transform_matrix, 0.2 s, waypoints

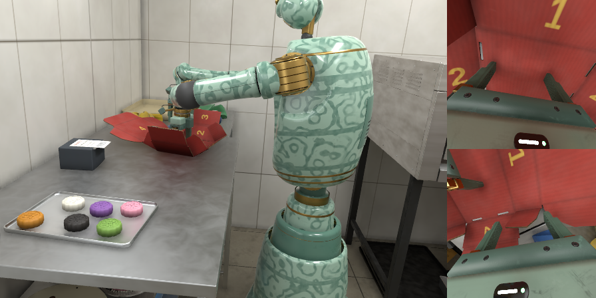R 623 -118 74, -1 12 -99, 100 5 0, 88. L 534 25 15, 0 0 -100, 0 -100 0, 101. Base. Camera -152 1270 445, 36 -89 -30, -92 -39 5
right matrix: -0.050 0.999 -0.005 0.623 0.991 0.050 0.121 -0.118 0.122 0.001 -0.993 0.074; gripper: 0.088
left matrix: 1.000 0.002 0.000 0.534 0.002 -1.000 0.000 0.025 0.000 0.000 -1.000 0.015; gripper: 0.101
base: 0.000 0.000 0.000

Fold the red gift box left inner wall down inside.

right matrix: -0.046 0.999 -0.005 0.626 0.992 0.046 0.121 -0.118 0.121 0.001 -0.993 0.071
left matrix: 1.000 0.007 -0.005 0.535 0.007 -1.000 -0.003 0.026 -0.005 0.003 -1.000 0.001
